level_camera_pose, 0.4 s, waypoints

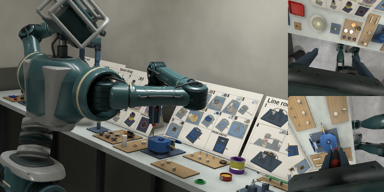R 66 470 1792, 0 100 0, -75 0 -66, 20. L -231 285 2043, 0 100 0, 65 0 -76, 110. Base. Camera 1416, 1 20 98, 100 -5 0
R516617698500600500425500434020 L442571761500600500565500424110 B500500500

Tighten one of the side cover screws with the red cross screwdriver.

R516618698500600500455500411000
